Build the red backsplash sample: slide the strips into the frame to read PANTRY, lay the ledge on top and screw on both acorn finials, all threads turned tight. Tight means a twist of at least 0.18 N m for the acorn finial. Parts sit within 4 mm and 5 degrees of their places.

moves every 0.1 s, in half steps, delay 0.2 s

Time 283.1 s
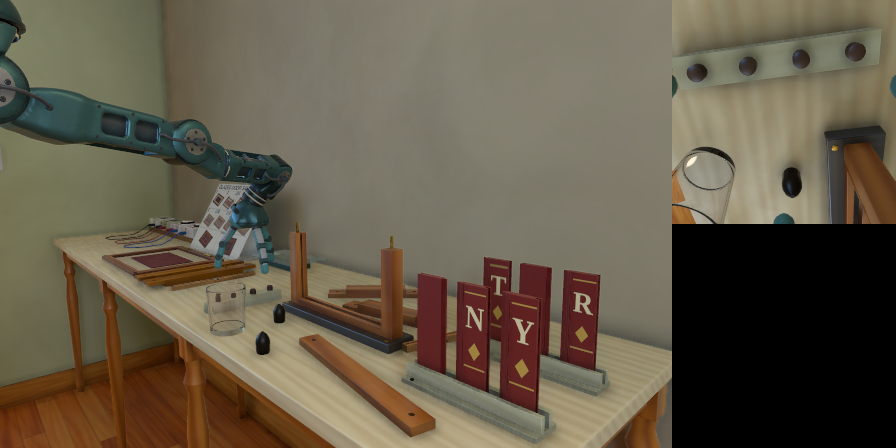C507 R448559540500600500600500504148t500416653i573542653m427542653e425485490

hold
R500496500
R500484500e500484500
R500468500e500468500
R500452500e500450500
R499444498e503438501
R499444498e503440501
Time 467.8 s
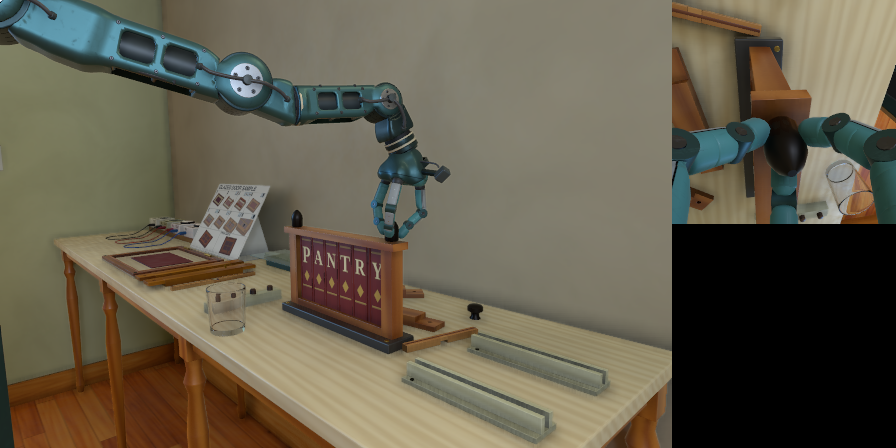C507 R530530474479598496404479484022t500480651i517510651m484509651e465464446

R497498497505624496500t500509496i488493494m510494495
R495498497507626496500t500510495i487492493m512493493
R493498498509626495500t500512494i485491492m513492492
R493498498511626496500i486491493
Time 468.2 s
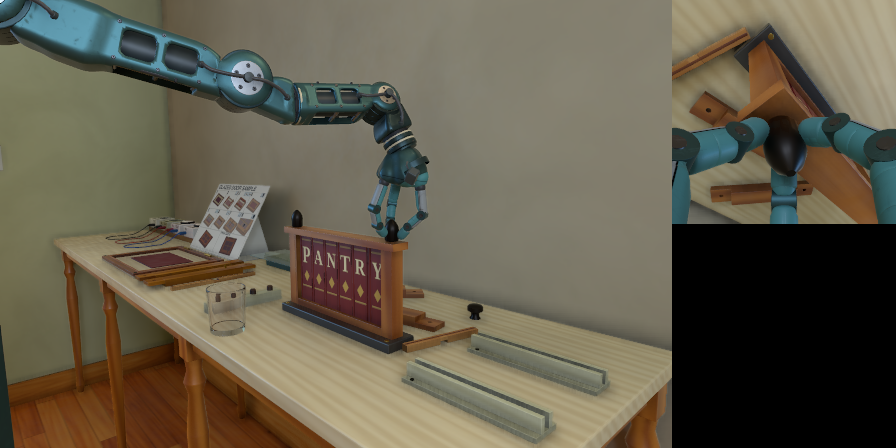C507 R530530473485598514418480554022t500480651i517510651m484509651e465463447

R494498500514626498500t500511495i487492493
R492498500515626500500i487492493
R492498502516624499500
R492498502517624501500
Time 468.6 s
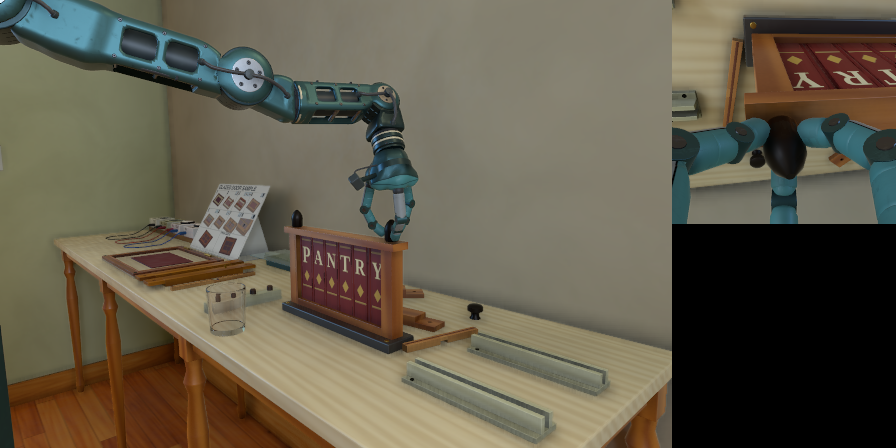C507 R530530473510596526501474597022t500480651i517510651m484510651e465460447

R495498504518624503500
R495498506518626505500
R495496506517624507500
R497498505517624507500t500508497i488493494m513492493
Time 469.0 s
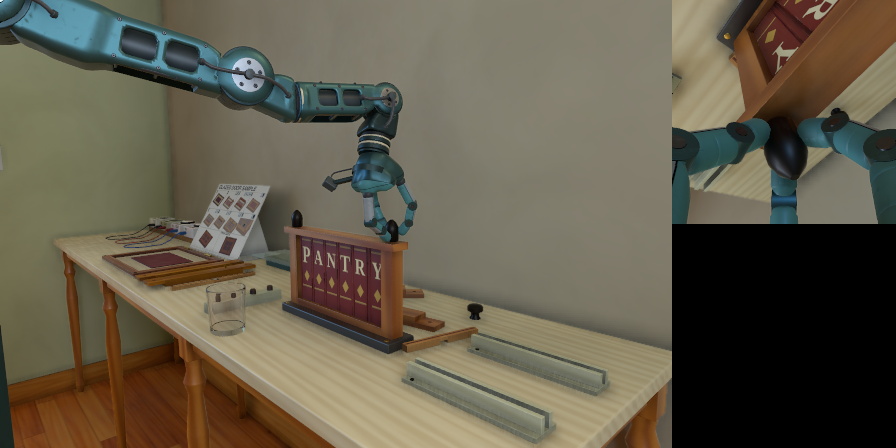C507 R530531473528594520567466566022t500481651i517510651m483510651e466462446

R500498506516624510500t500509496i486491492m514491492
R500496506516626510500
R502496506514626510500
R502496506511626509500
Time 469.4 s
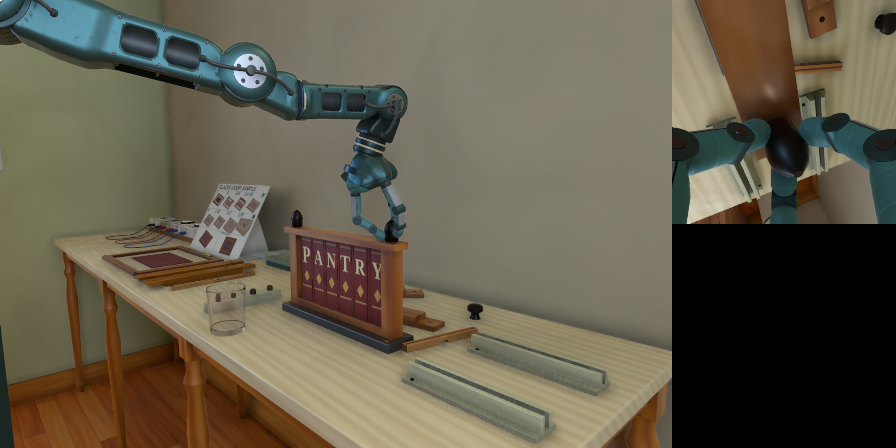C507 R529531473532595501594468487022t500481650i517510652m483510651e467460444

R504496505509626510500
R504496505507626508500
R506496505505626509500
R505498503502626508500t500510496i485491491m512493493
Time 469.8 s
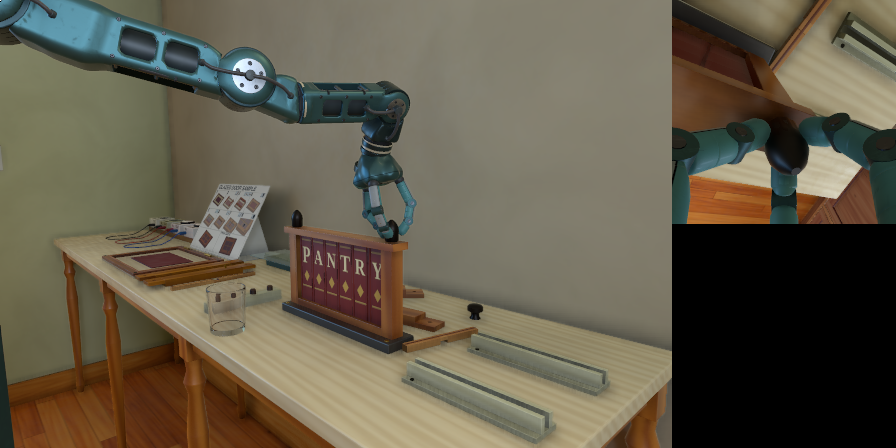C507 R529530473515597483540478411022t500480651i518510652m484509651e467464443

R505498503502626506500
R504498501501624504500
R503498501501610502500
R503498501498588501500
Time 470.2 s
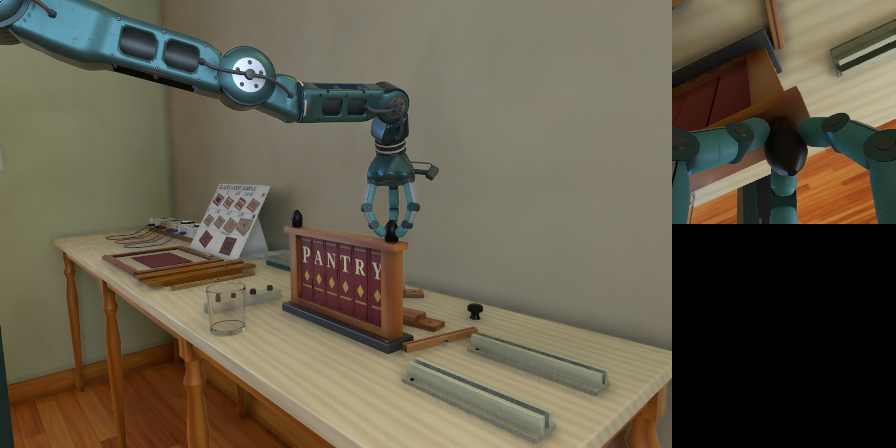C507 R530531474491598481457479412022t500480651i517510651m484509651e466464443

R503498501497552499500
hold
hold
R501496502499500498500
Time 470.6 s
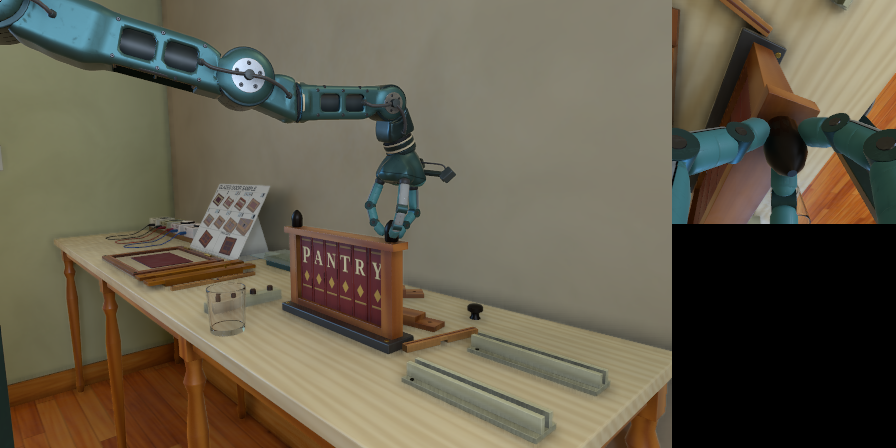C507 R530531474482598488420478444022t500480651i517510651m484509651e466463444

hold
hold
Rt500508496i489493494m509494495
Rt500503499i496498499m503498499
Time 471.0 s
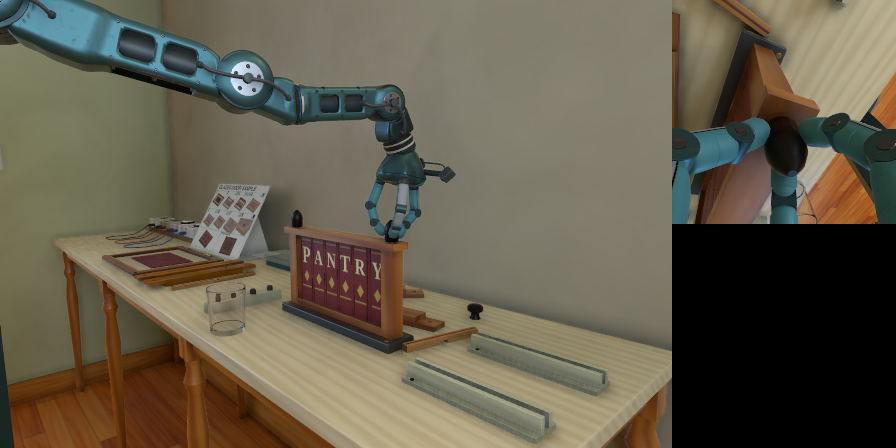C507 R530531474482598489419479445022t500480651i517510651m484509651e465465444

Rt500499500i501500500m499500500
Rt500499500m499501500
R500498500t500498500i501501500m498501500
Rt500498500i501500499m498501500
Rt500494500i504502499m495503500
Rt500494501i505503500m494504501
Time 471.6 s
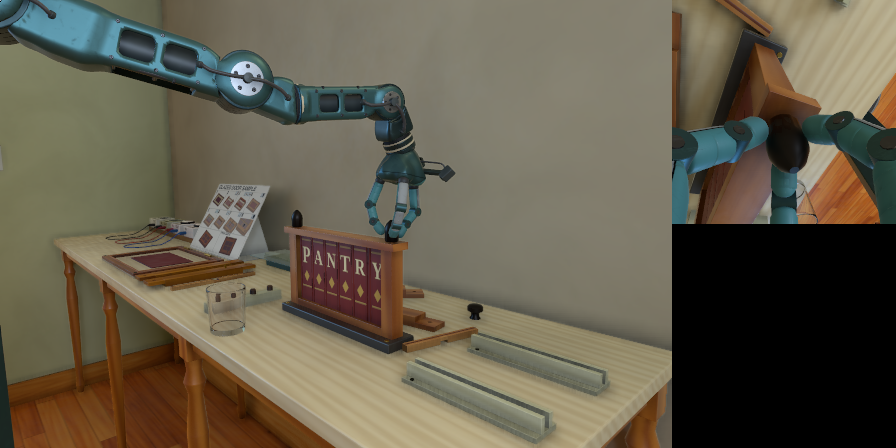C507 R530530474482598488419479445027t500479651i520512652m482510651e465465445

Rt500495501i505503501m494503501
Rt500497501
Rt500498500
Rm498501500
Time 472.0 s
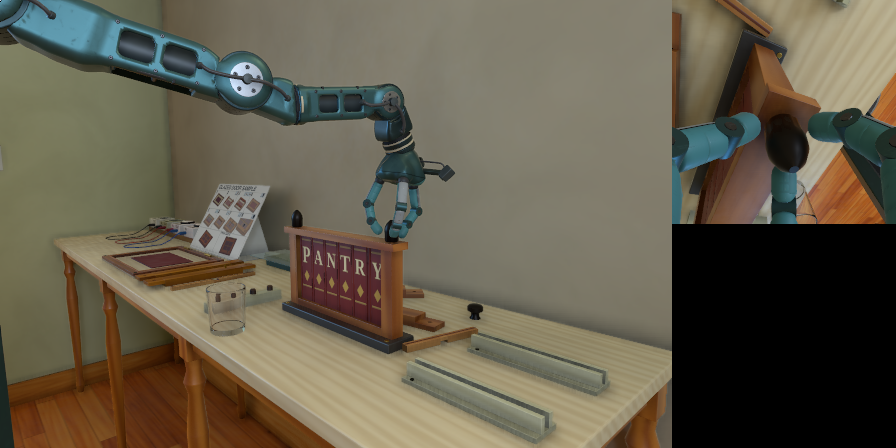C507 R530530474483598488419479445040t500472652i525515652m476514652e465465445

hold
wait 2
R498500501500458500500
R496500501499414498500
R496498501501386496500
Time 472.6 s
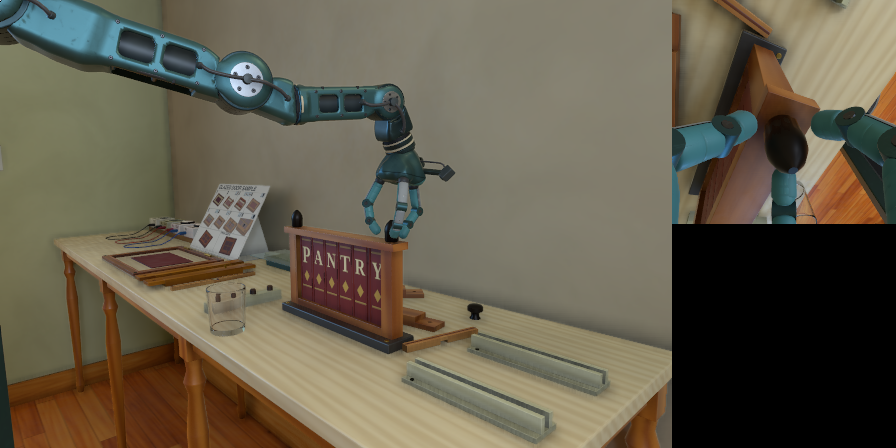C507 R530530474483598488420479444043t500470652i526515652m474515652e465465444

R496498499500378494500
R496498499500374492500
R496500499497374490500
R496498499497374490500
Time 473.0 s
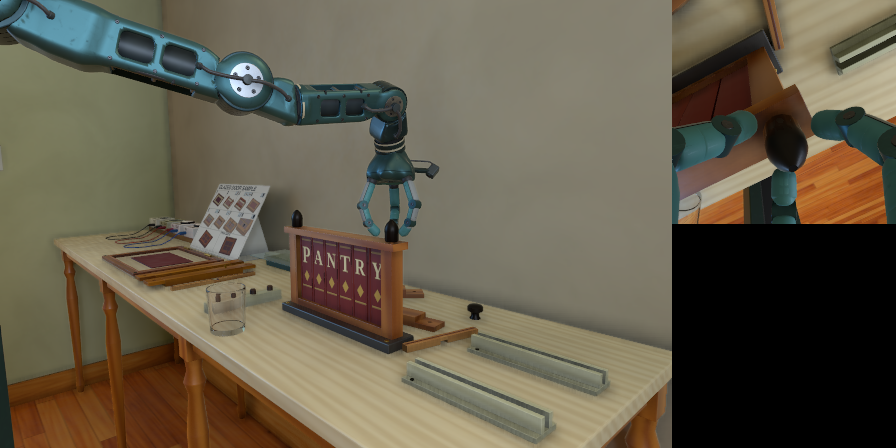C507 R529530474503598480495480402043t500470652i526515652m474515652e466465443

R497498497495374489500
R497498497493374490500
R495500497490374488500
R497498497490374488500
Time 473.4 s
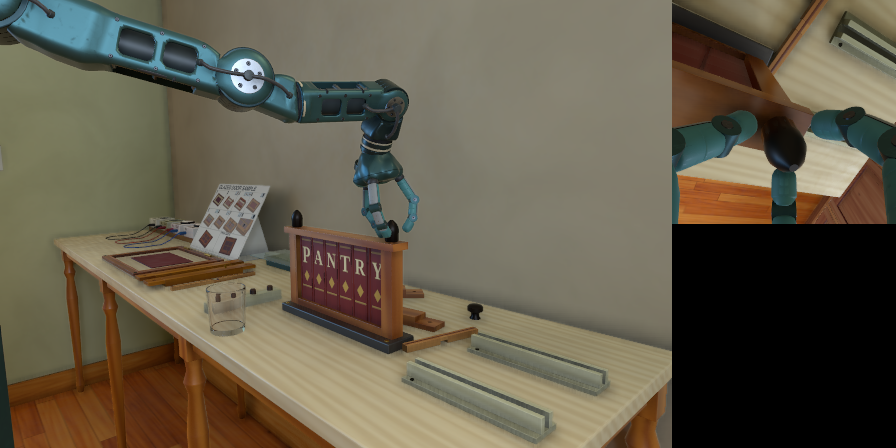C507 R530530473526596489571474435043t500470652i526515652m474515652e467463443

R496502495488376489500
R499500496485376492500
R499500498483376493500
R499498498483374493500
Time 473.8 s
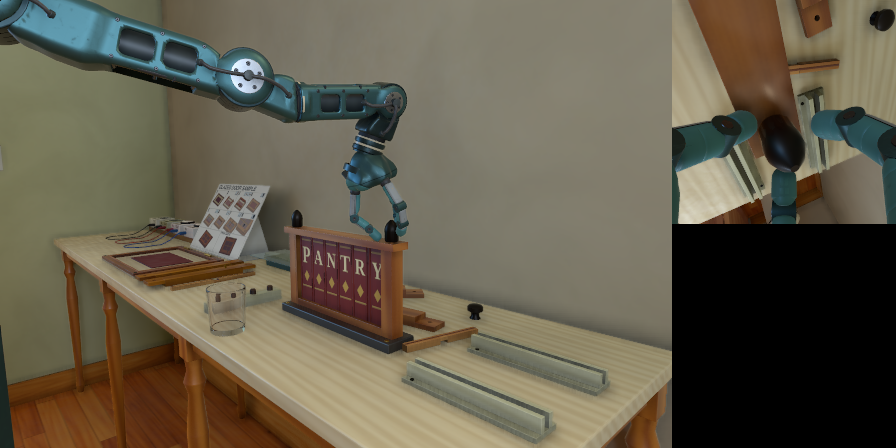C507 R529530473534594507594466504043t500470652i526515652m474515652e466464444

R499500498484374495500
R502502499482376497500
R504500501483376499500
R503500501484374501500
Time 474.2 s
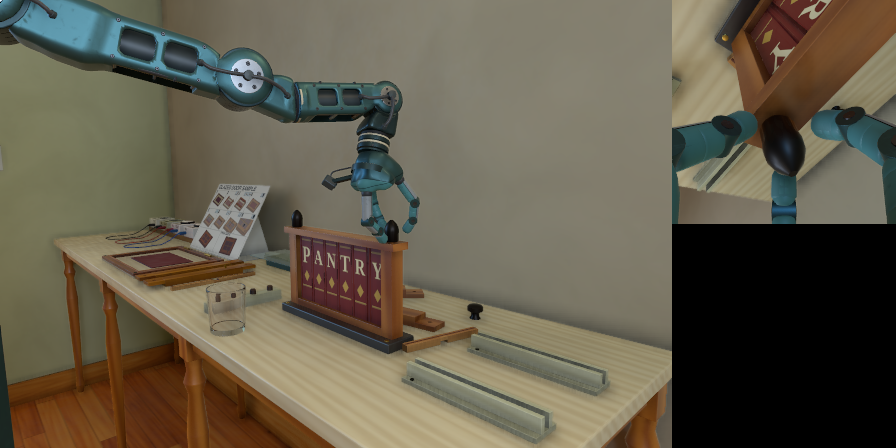C507 R529530473524594523553467578043t500470652i526515652m474515652e465463446

R503500501485374500500
R505500503486376502500
R504502501488376502500t500502500i498499500m501499500
R505498503490380503500t500507500i493496500m506496500
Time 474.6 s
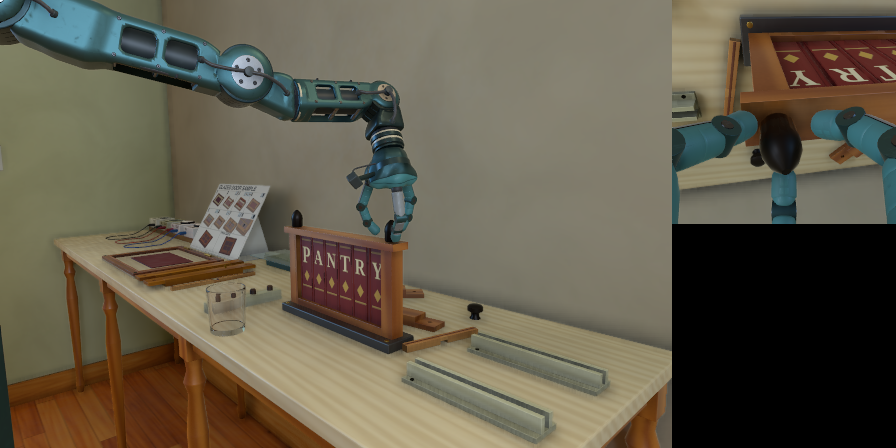C507 R529530473498597523462478590043t500470652i526515652m474515652e465462447

R503506501490394503500t500511500i490494500m509495500
R504500501494434502500t500511500i490494500m510494500
Rt500502500i498499499m502499500
Rt500502498i496498497m503498498
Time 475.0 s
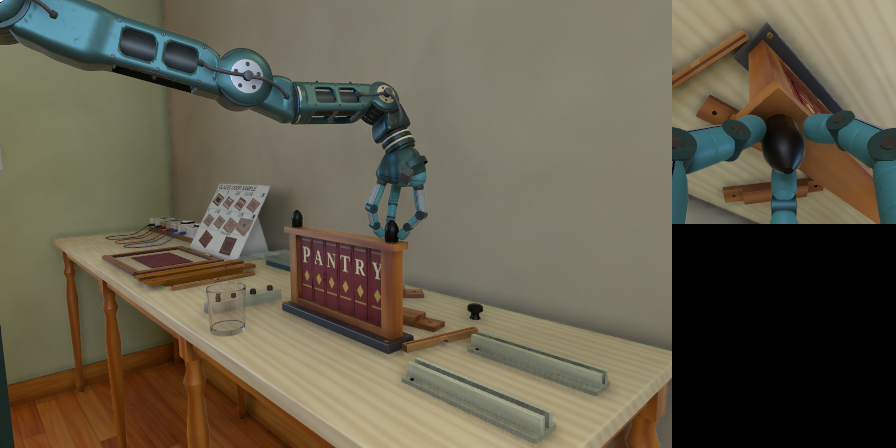C507 R530530473483598510412481544025t500479653i518510653m481511652e465463447

Rt500507495i489494493m509495494
Rt500512494i484491491m514492492
Ri486492492
R501496502
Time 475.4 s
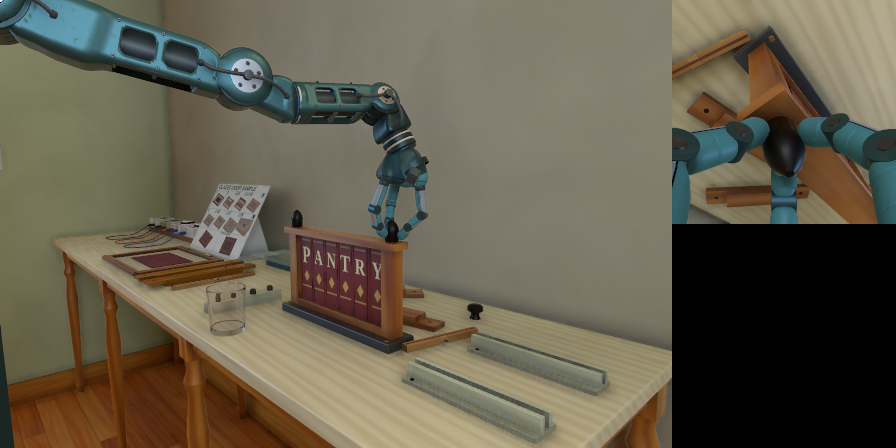C507 R530531473483598510412480543022t500480651i517510651m483510651e465463447

hold
hold
R498496501504542499500
R496496499507586496500
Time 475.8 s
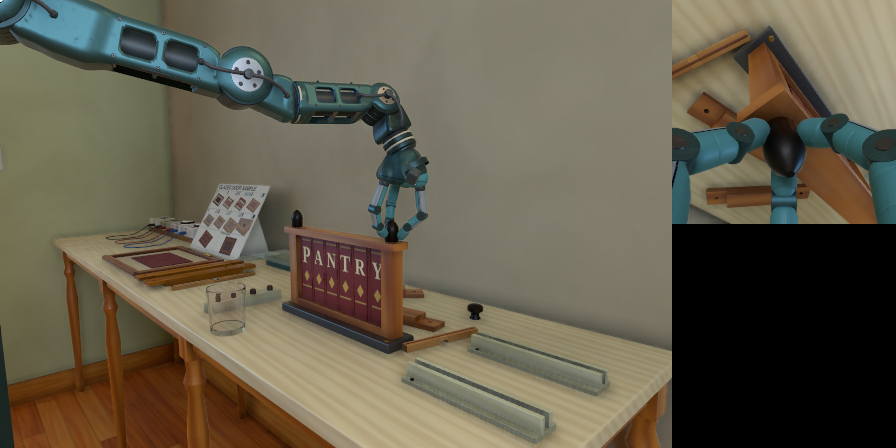C507 R530531473483598510412480543022t500480651i516510651m484509651e465462447

R496496499509614495500
R494496500511622496500
R494496500513626496500
R494496500514626498500
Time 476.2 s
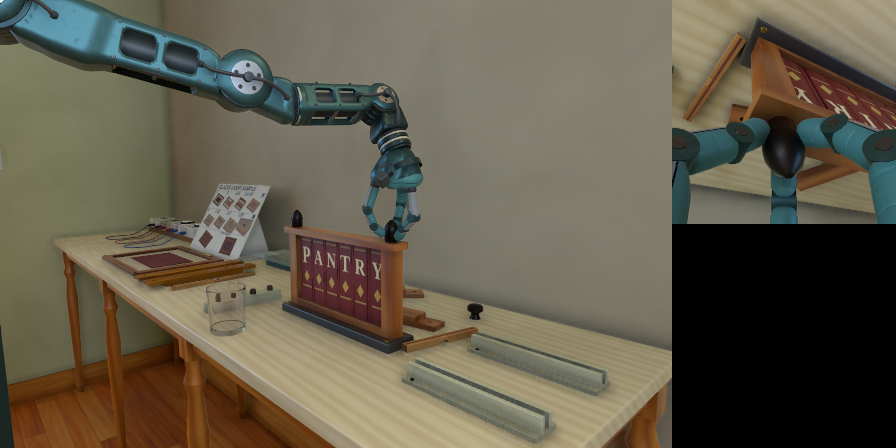C507 R530531473495598521450479584022t500480651i516509651m483510651e465463447

R492496502515626500500
R492496502517628501500
R495496504518626503500
R495496504518626505500
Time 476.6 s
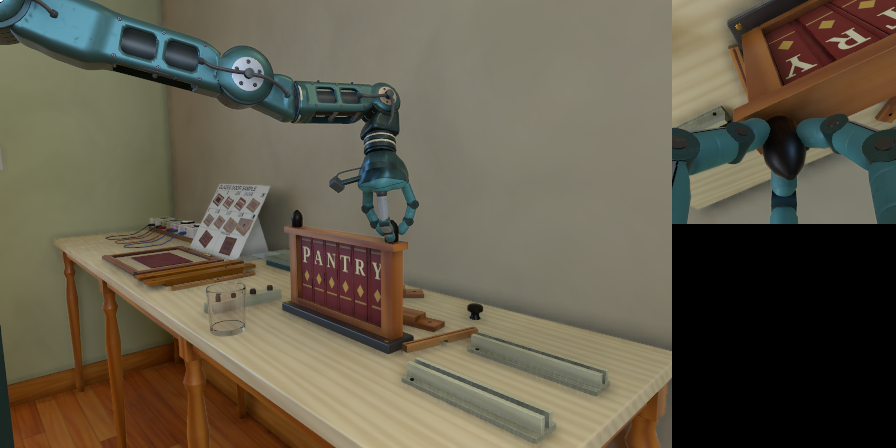C507 R530531473519595524532470590022t500480651i516509651m483510651e465462447

R495496506519626507500t500509496i489493494m511493493
R498496507519624507500t500506498i492494496m508495495
R498496507518624509500i490494495m509494495
R500496506516626510500t500508497i488493494m511493494
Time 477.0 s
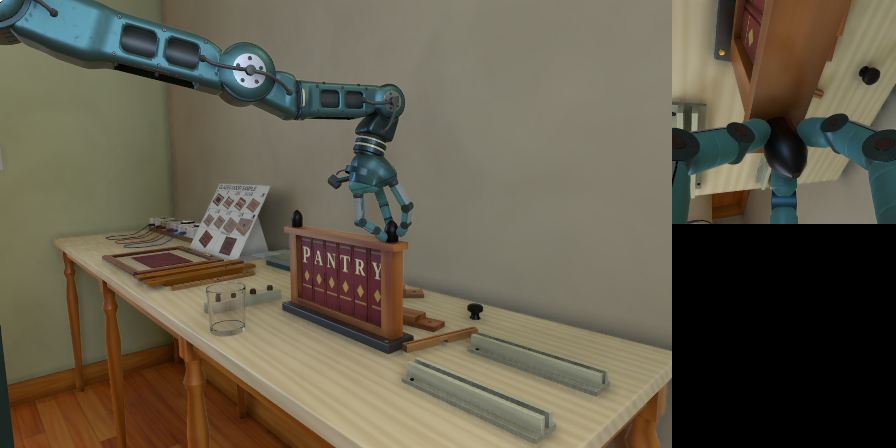C507 R529531473533594511590465527022t500481651i517510652m483510651e466461445

R500496506514626510500t500509496i486491492m513492493
R502496506512624511500t500510496i485491491
R502496506510624512500m513492493
R502494506507626510500m512492493
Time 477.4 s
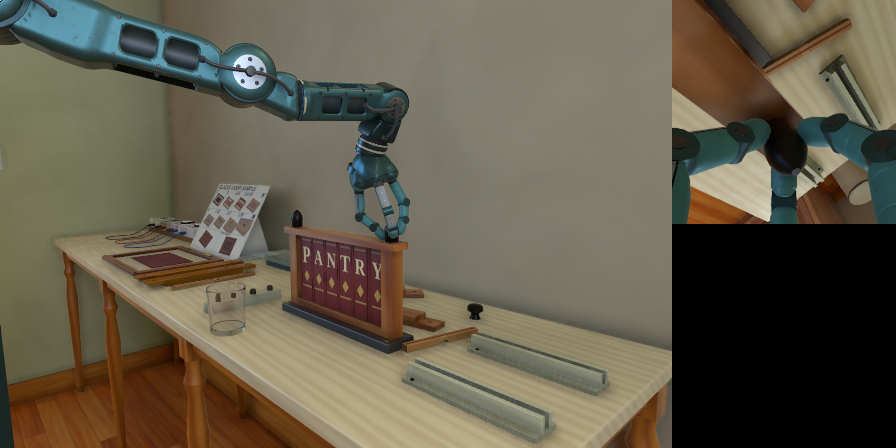C507 R530531473525596489572474436022t500481651i517510652m483510651e467463443

R504496505505626509500
R503496503505626509500
R503496503502628508500
R504496499500628506500
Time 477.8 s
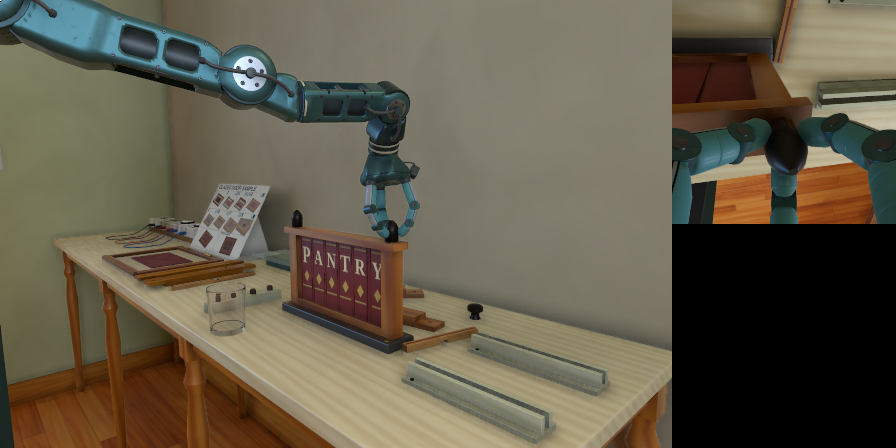C507 R530531474506598480509479403022t500481651i517510652m483510651e467463443

R499496498499622503500t500507497i484490491m514491492
R499498498498610501500i485491491
R497498499500570500500
Ri483490491
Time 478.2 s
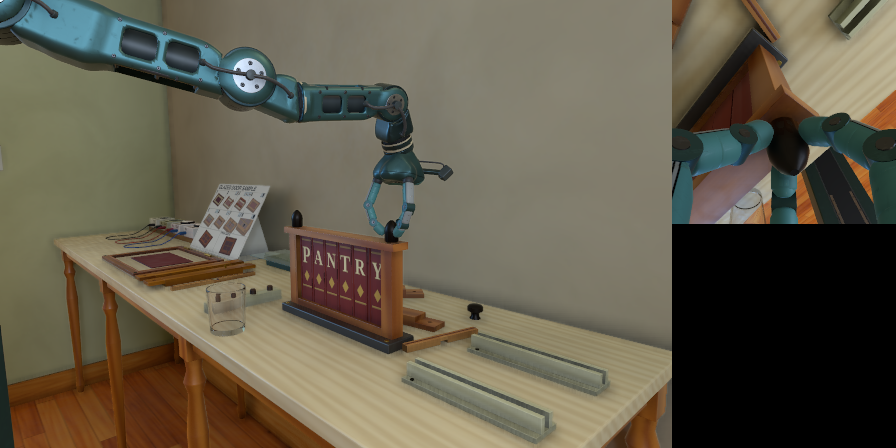C507 R530530474485598485433479429022t500483651i518510652m482510651e466463444

R497500499497506499500
hold
R496498501
R496498501498502501500t500505497i487493493m511494494
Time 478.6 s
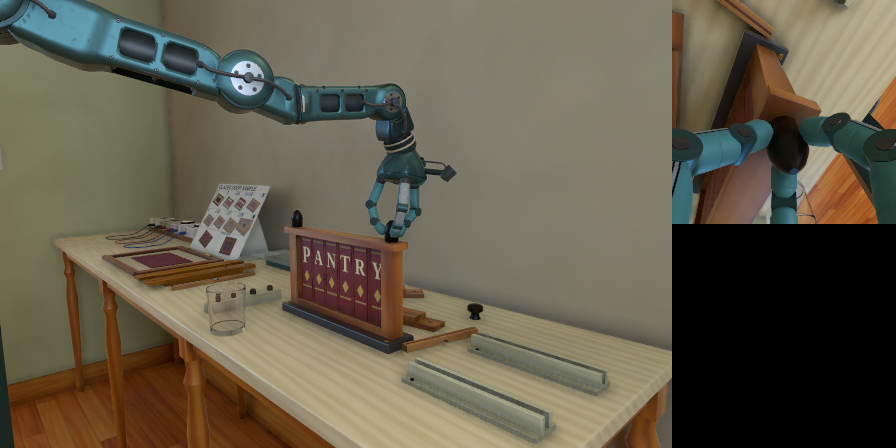C507 R530530474483598489419479444022t500482651i518510652m482510651e466464444

Rt500502499i496498498m504498498
Rt500499500i501500500m499500500
Rt500499500
R496500499t500498500i501500500m499501500
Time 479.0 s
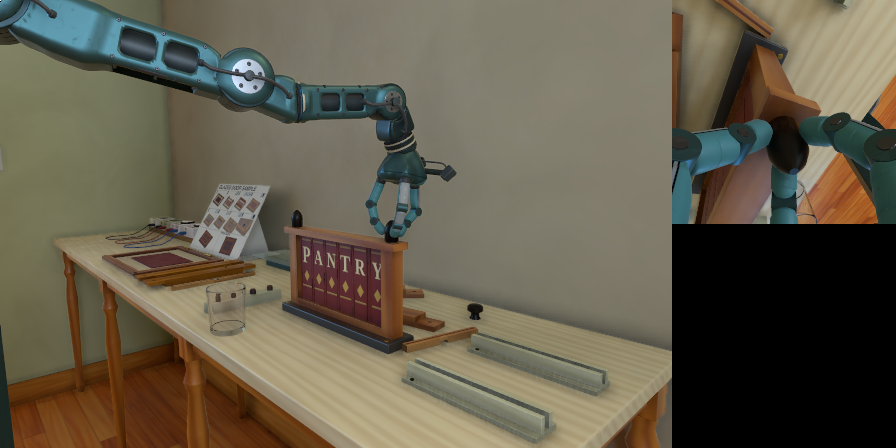C507 R530530474482598489419479445024t500482651i519511652m482511651e466464444

Rt500497500i501500499m498501500
Rt500493500i503502499m494503500
Rt500492501i505503500m495503501
Rt500493501i505503500m495503501
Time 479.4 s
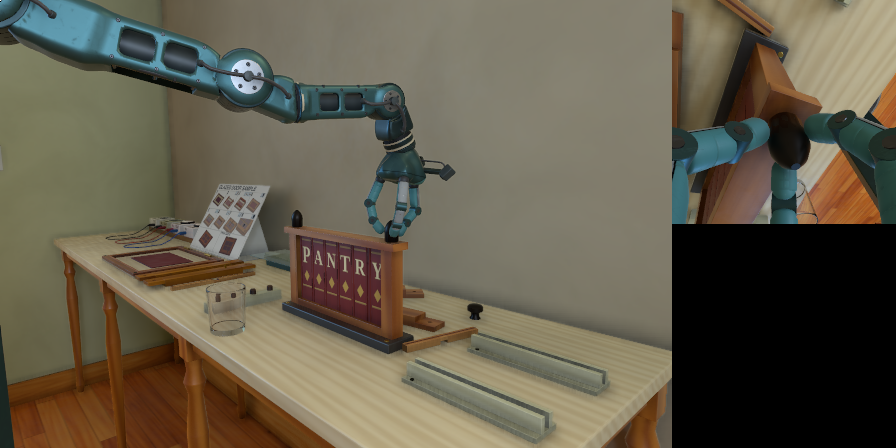C507 R530530474482598488419479445031t500478651i522513652m479512651e466464445

Rt500496501i503502500
Rt500498501
hold
hold
hold
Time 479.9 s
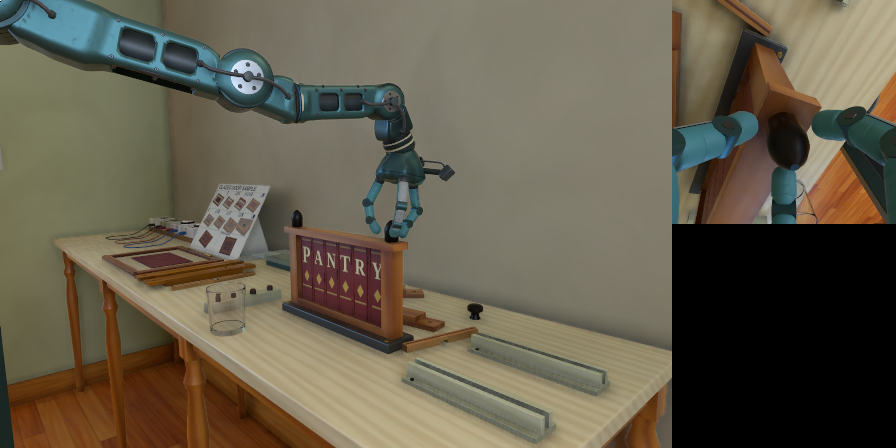C507 R530530474482598488419479445043t500470652i526515652m475515652e466464445

hold
hold
R499500498
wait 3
R500488500
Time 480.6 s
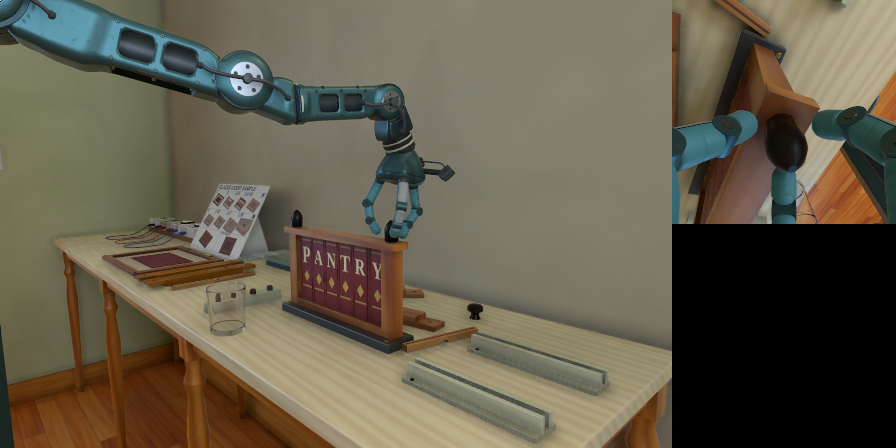C507 R530530474482598488419479445043t500470652i526515652m474515652e465465445

R501474502t500496500i502501500m497502500
R503448503501498497500t500491500i507504500m492505500
R506430505502496493500t500486500i512507500m488507500
R499434503506494486500t500485500i513508500m487508500
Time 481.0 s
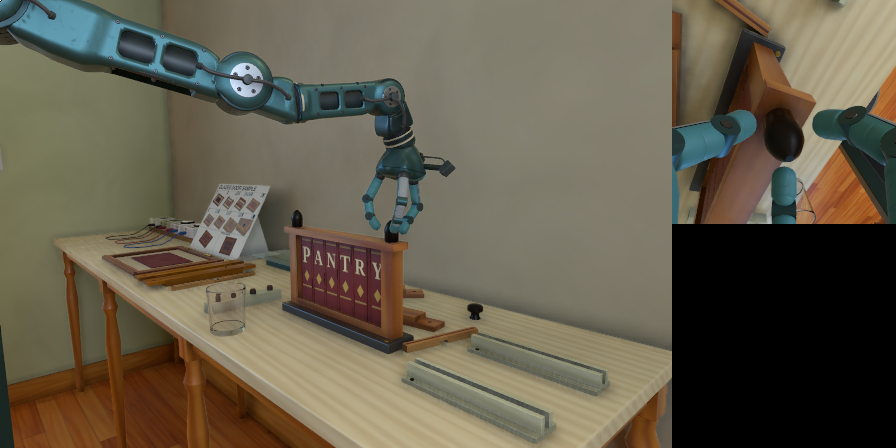C507 R530527474482598488419479445046t500468652i527516652m473516652e465465444

R489452497507496481500t500490500
R473472487510498478500
R463484482511498476500
R452492475514498471500
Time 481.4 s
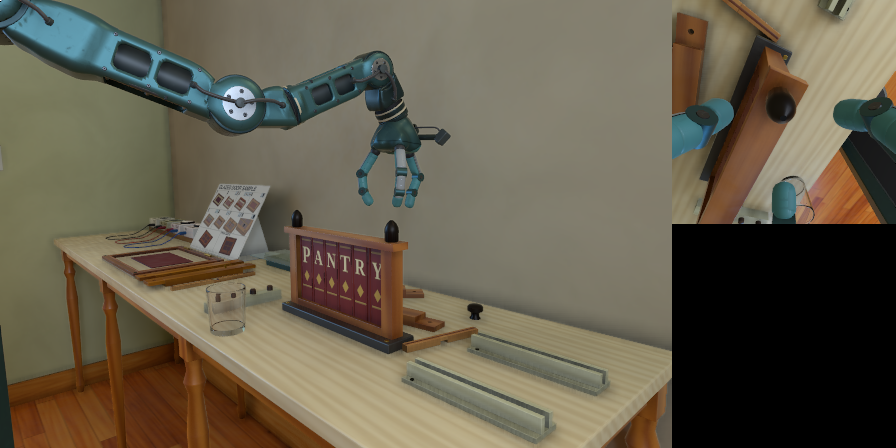C507 R530515474494599492419490442077t500452653i540523652m460523652e462474443

R447492472515500466500
R447490471515500466500
R450490476514500471500
R463494482512504479500
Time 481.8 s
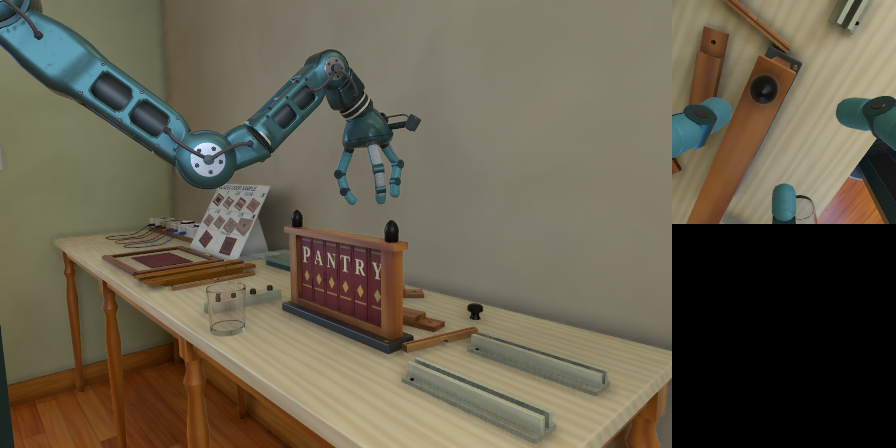C507 R521512470516599501420514442079t500452653i541524652m459524652e450495438

R478496490510506491500
R492498496505506496500
R497500499502502499500
hold
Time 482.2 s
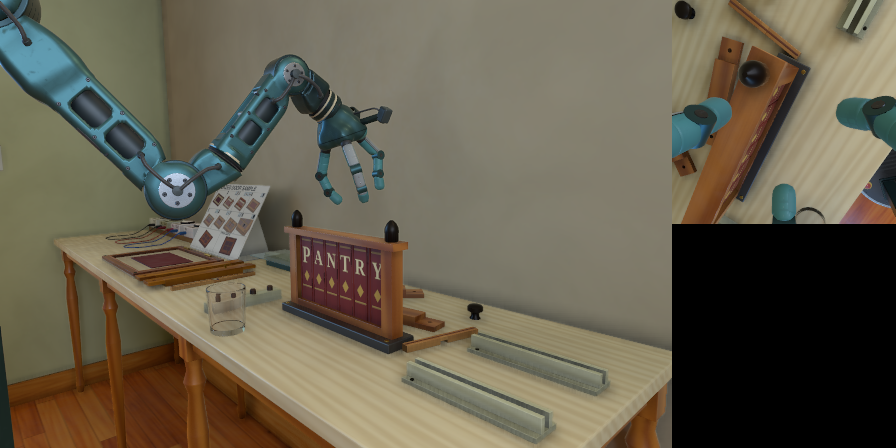C507 R514511467529595509421529445079t500452653i541524652m459524652e440507433

R500500500
hold
hold
hold
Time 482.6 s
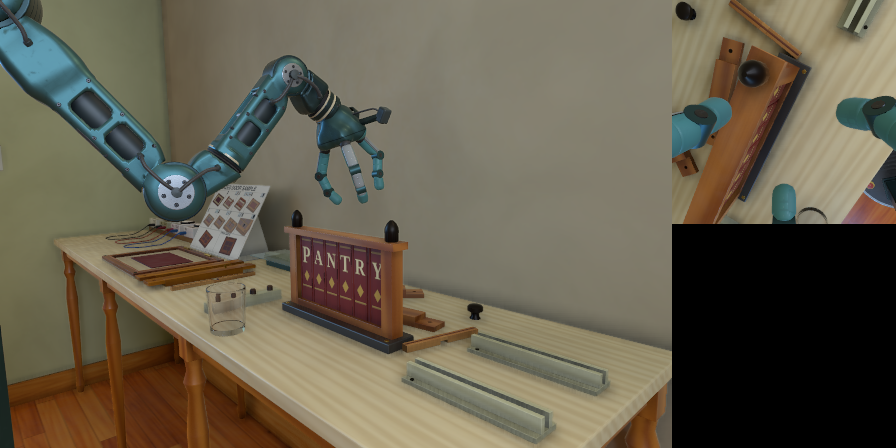C507 R514511467530595509421530446079t500452653i541524652m459524652e439507433

hold
hold
hold
hold
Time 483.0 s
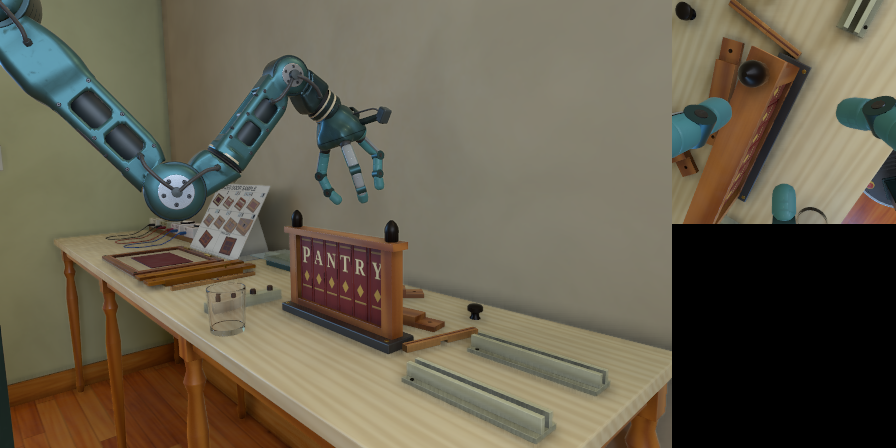C507 R514511467530595509421530446079t500452653i541524652m459524652e440507433

hold
hold
hold
hold
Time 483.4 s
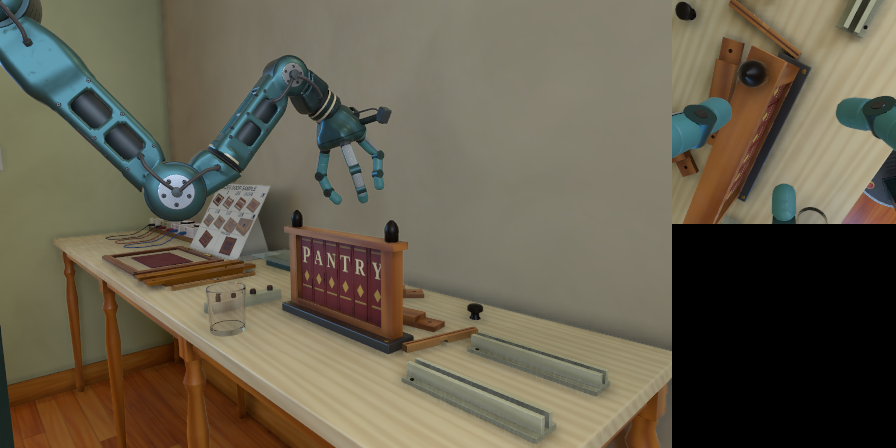C507 R514511467530595509421530446079t500452653i541524652m459524652e440507433

done
